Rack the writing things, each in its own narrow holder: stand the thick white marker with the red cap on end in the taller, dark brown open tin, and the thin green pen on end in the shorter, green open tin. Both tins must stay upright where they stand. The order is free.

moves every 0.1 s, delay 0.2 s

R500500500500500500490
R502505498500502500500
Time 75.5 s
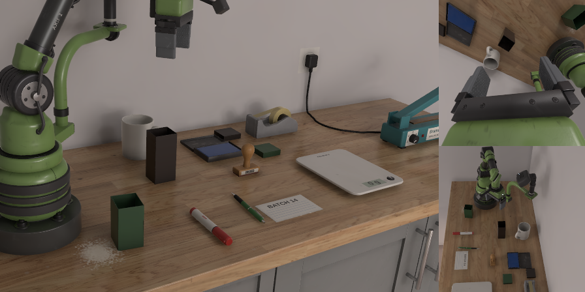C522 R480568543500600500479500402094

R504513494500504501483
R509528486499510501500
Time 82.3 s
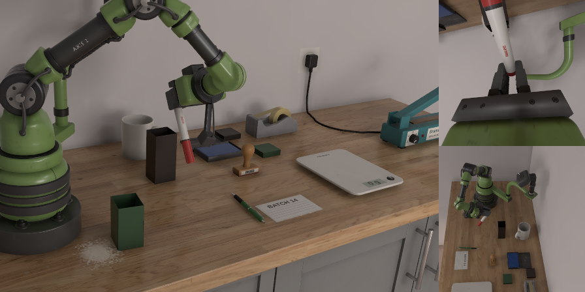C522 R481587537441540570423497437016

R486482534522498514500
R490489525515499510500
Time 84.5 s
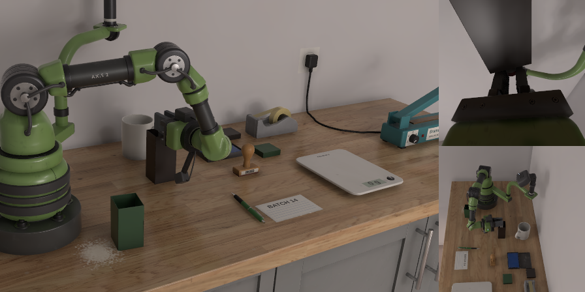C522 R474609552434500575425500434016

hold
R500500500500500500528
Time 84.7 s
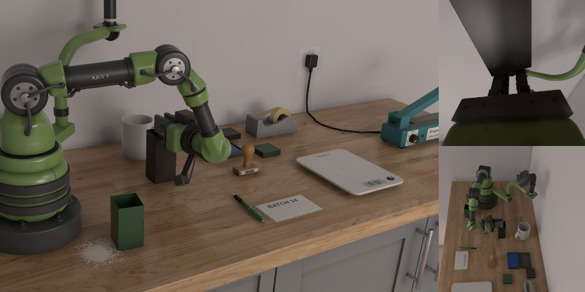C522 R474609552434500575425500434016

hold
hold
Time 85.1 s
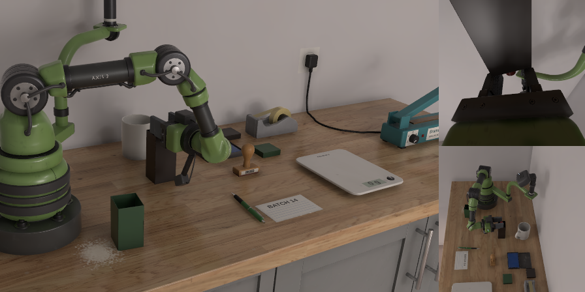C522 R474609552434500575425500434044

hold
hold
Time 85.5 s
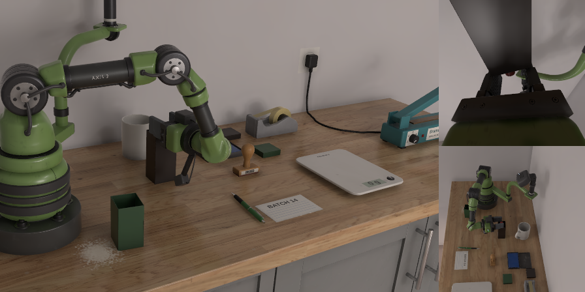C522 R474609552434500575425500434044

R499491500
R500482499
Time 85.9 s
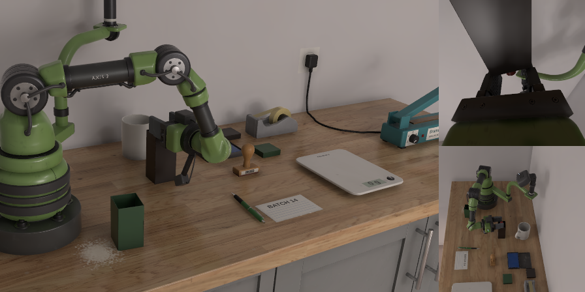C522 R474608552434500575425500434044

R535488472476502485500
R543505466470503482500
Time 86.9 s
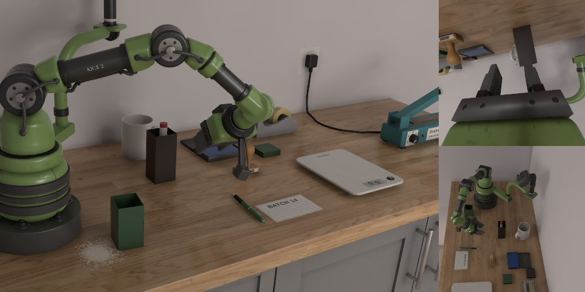C522 R505616530458574553418493443044

R546533460469506479500
R542530463472505480500
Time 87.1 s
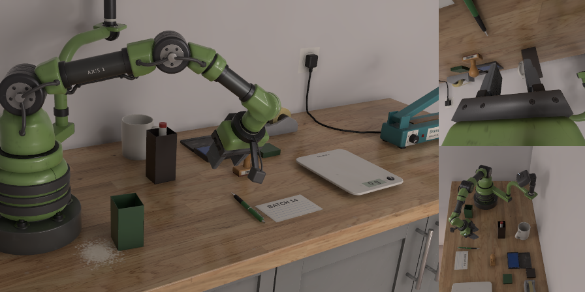C522 R513622523469586540415494447044

R533523471478504484500
R523517479484503488500
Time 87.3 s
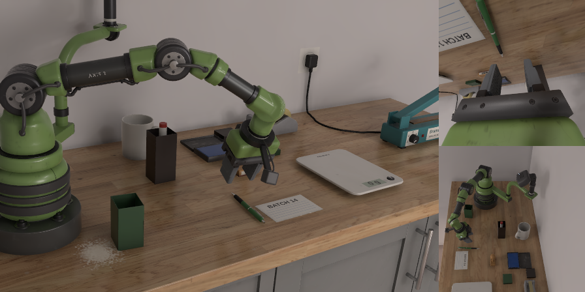C522 R520627517481595526413496451044

R513510489
hold
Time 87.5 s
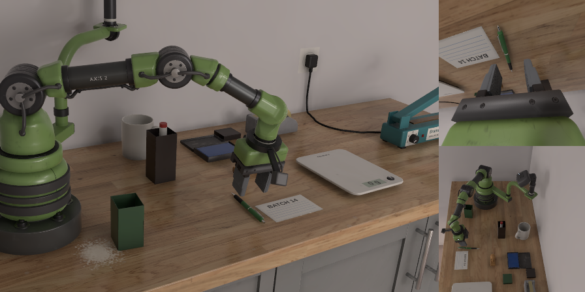C522 R526631513490598515412499453044

R502502499498500499500
hold
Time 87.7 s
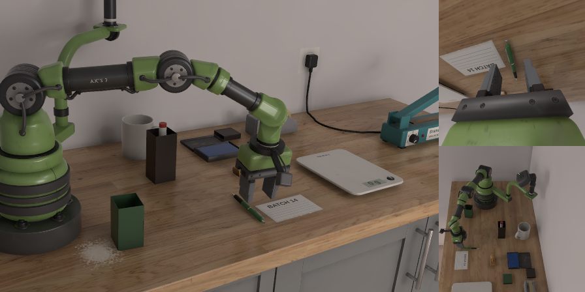C522 R528632511495599511411500454044

hold
hold
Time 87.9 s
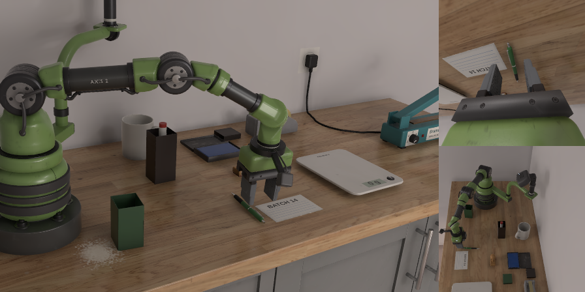C522 R528632511495599510411500454044

R500506500
R499512499500501500500
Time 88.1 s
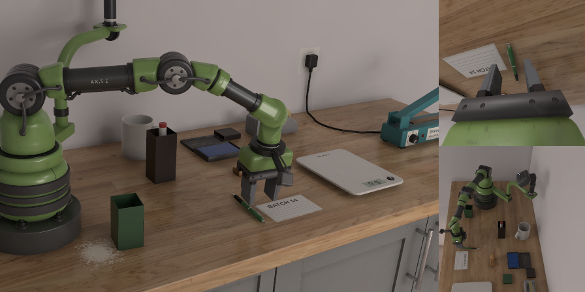C522 R528632511495599509411500454044

R499520499
R499524499
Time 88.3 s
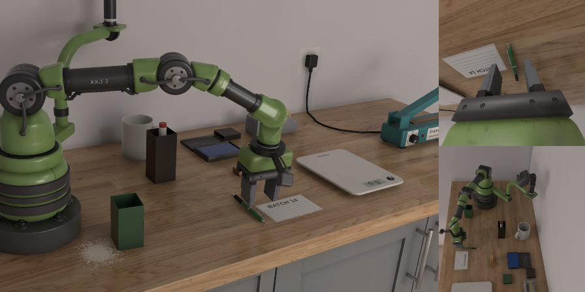C522 R528634511495599509411500454044

R500524500
R500520500
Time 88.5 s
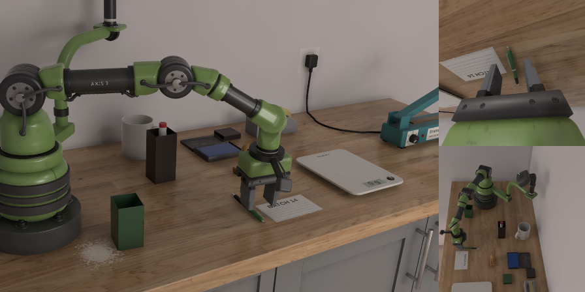C522 R528637511495599510411500455044

R500514500
R500508500
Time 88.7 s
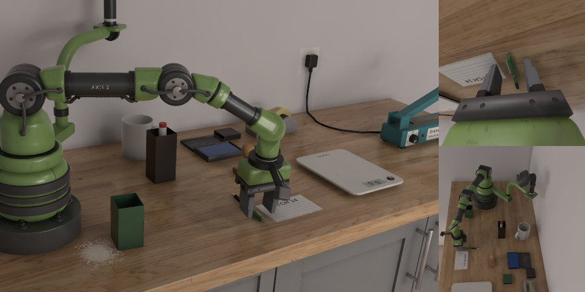C522 R528641511495599509411500455044

hold
hold
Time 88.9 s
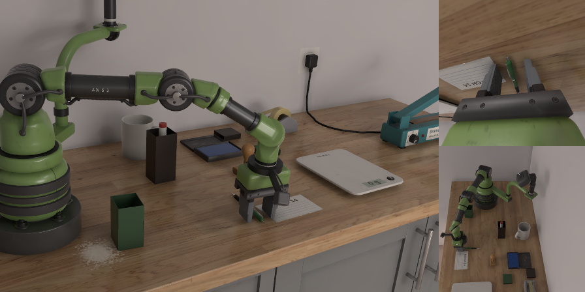C522 R528643511495599509411500455044

hold
R500500500500500500463
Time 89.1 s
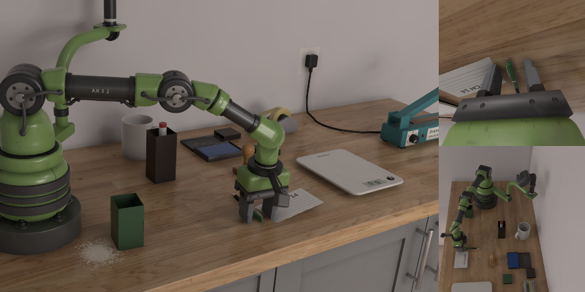C522 R528643511495599510411500455044

hold
hold
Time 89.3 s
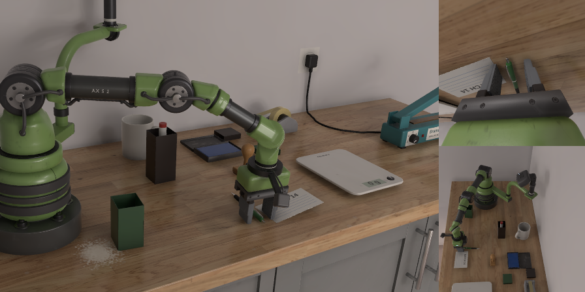C522 R528643511495599510411500455031

hold
hold
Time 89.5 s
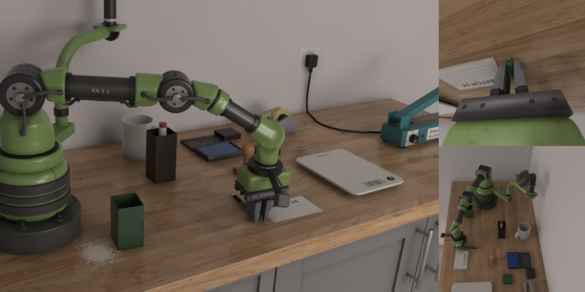C522 R528643511495599510411500455011

R500500500500500500495
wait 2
R500492500
R499483500499501500500
R493466496492504501500
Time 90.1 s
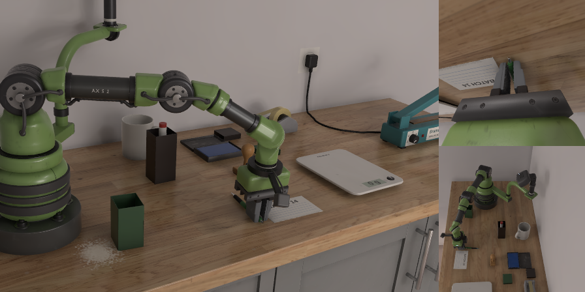C522 R528643511495599510411500455011

R483454490484507502500
R472448484476509503500
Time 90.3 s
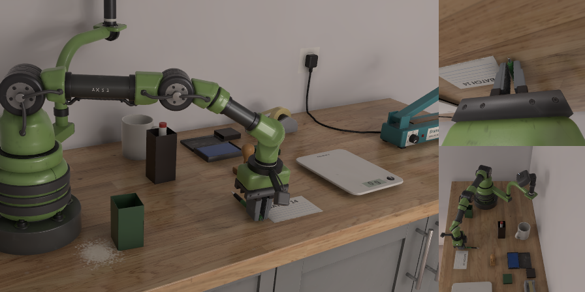C522 R528640511495599509410500456011

R463449479471511503500
R457452476469512503500
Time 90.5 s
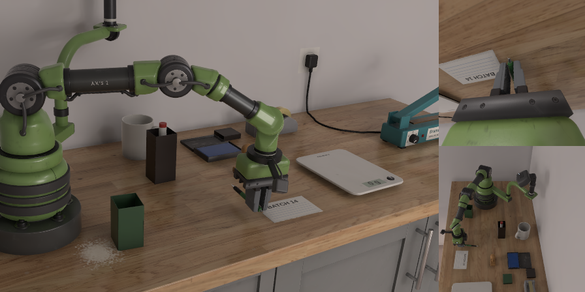C522 R526633509495600500409496459011

R453454475467513502500
R449456474467513500500
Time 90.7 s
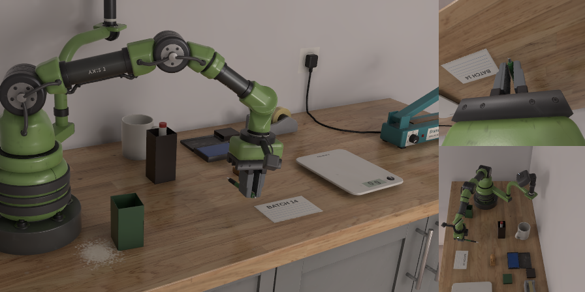C522 R520625505494599485407489466011

R447458473467513499500
R445459472467513498500
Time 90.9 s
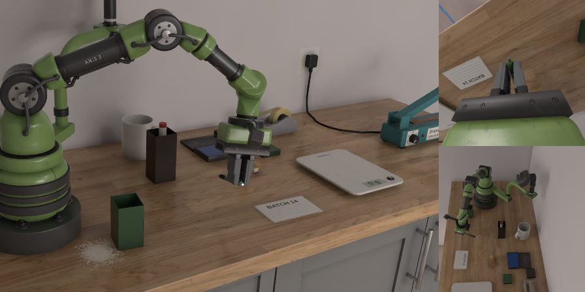C522 R513617501492595469405484475011

R443461472466512498500
R441462472466512497500
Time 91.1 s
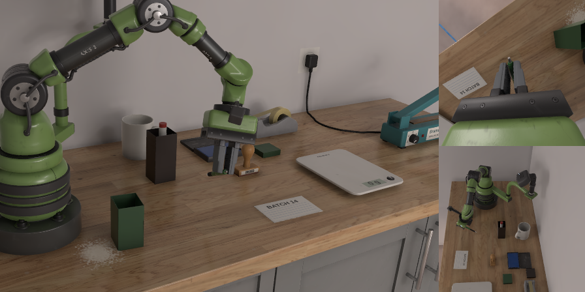C522 R505611497491588453403482485011

R440464472466512496500
R440467471466512495500
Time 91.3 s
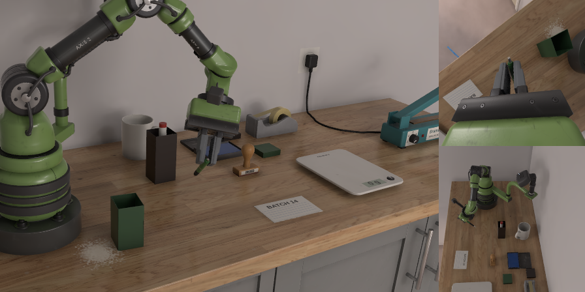C522 R496605492490578439402482494011

R441471472466511495500
R444478474468510496500
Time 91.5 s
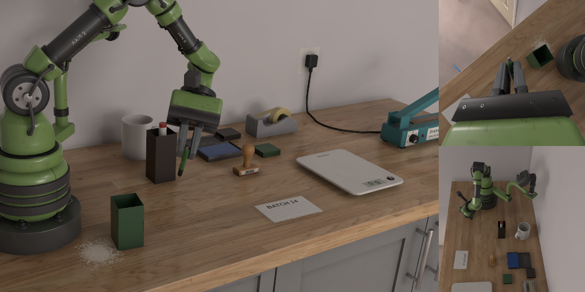C522 R487599487488567427401486504011

R449484477470509496500
R460491482476507497500
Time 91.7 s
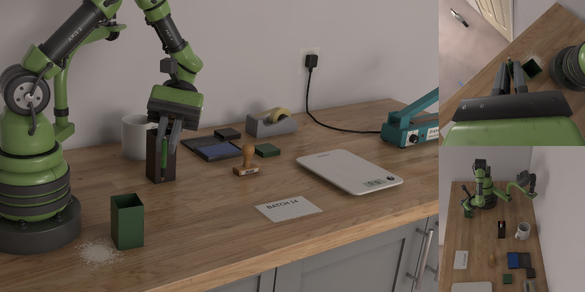C522 R478595482485553416401491512011

R472496487483505498500
R484499493490503499500
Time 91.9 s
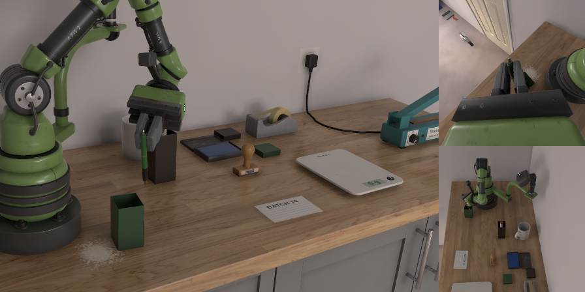C522 R470592478483540410402496517011

hold
hold
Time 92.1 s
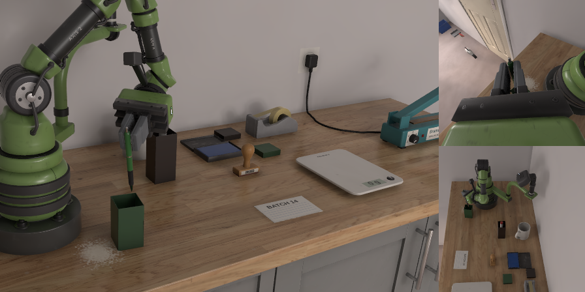C522 R466592476481532407402499520011

hold
hold
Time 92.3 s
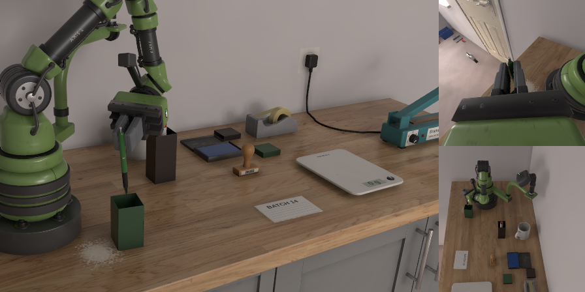C522 R464592475480529406402500521011

R500507500
R500516500
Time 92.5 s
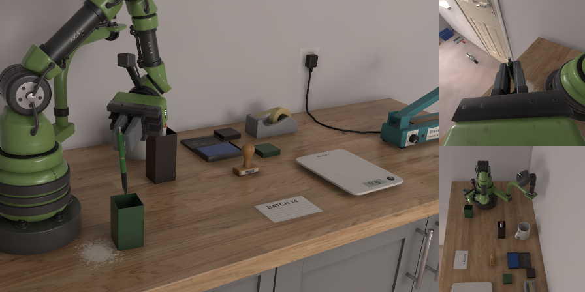C522 R464592475480529406402500521011

R499529499
R499540499
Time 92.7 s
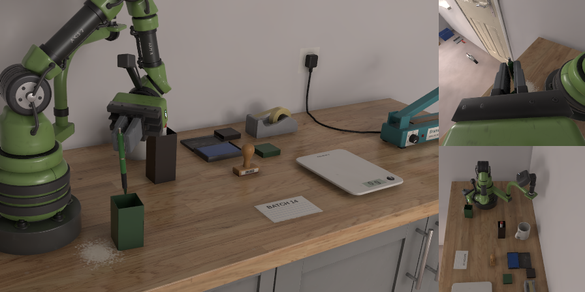C522 R464593475480529406402500521011

R499545498
R499545498
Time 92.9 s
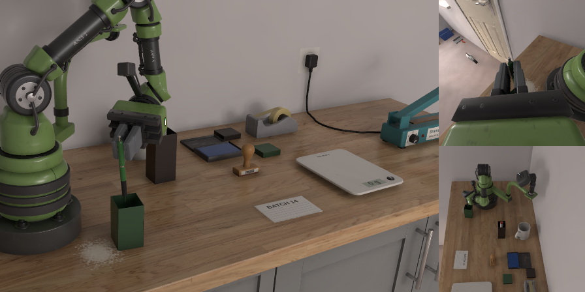C522 R464599475480529406402500521011

R499539499
R499533499
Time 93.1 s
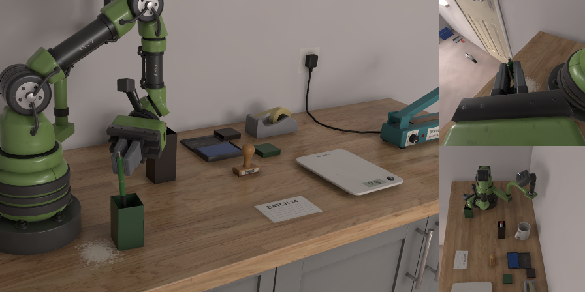C522 R464606475480528406402500521011

R499524499
R500516499
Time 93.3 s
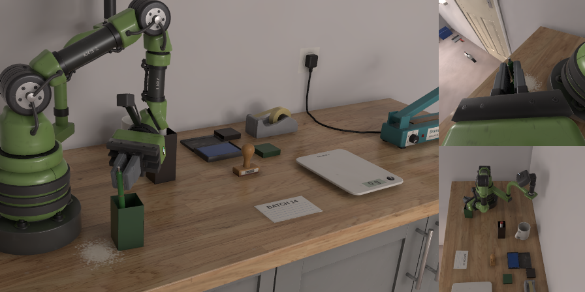C522 R464612474480529406402500521011

R500509500
hold
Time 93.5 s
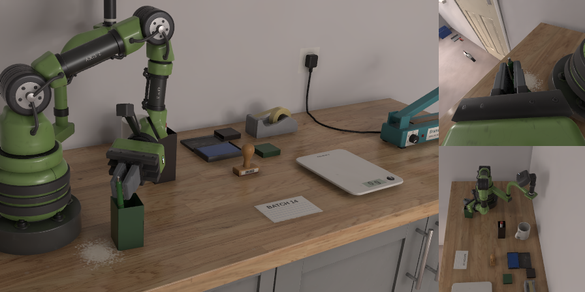C522 R464615474480529406402500521011

hold
R500501500
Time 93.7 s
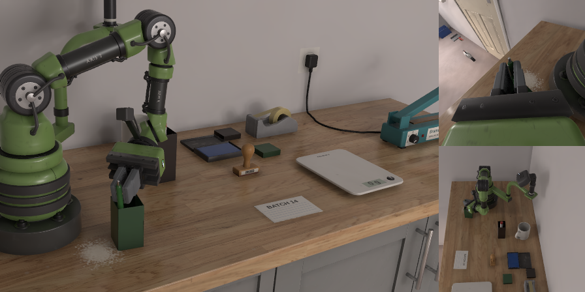C522 R464616474480529406402500521011

hold
hold
R500500500500500500500
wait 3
R500500500500500500533
hold
hold
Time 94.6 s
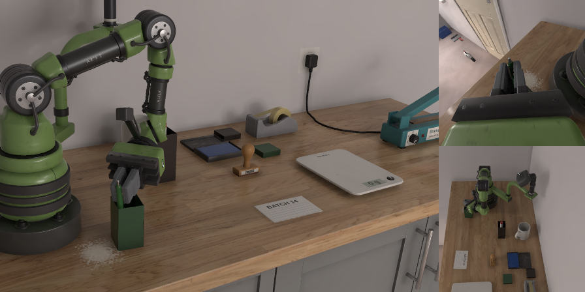C522 R464616474480529406402500521011

hold
R500498500
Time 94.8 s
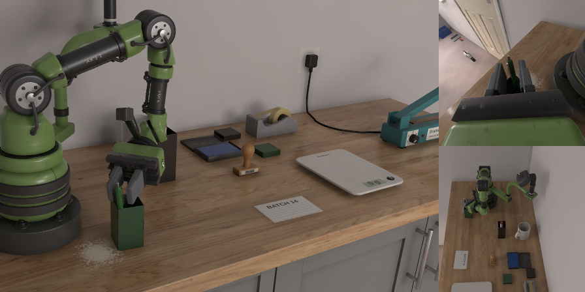C522 R464616474480529406402500521044

R500494500
R501485501
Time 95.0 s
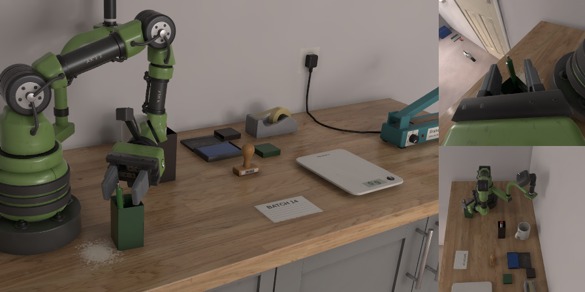C522 R464616474480529406402500521044

R501473503
R502461505
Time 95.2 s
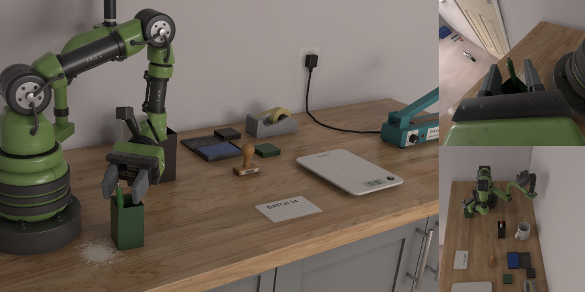C522 R464615474480529406402500521044

R502453508
R503449511
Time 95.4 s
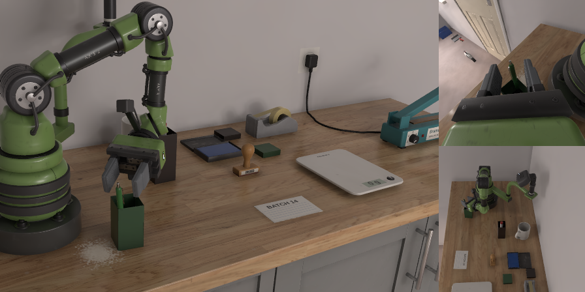C522 R464609475480529406402500521044

R503450513
R503456513
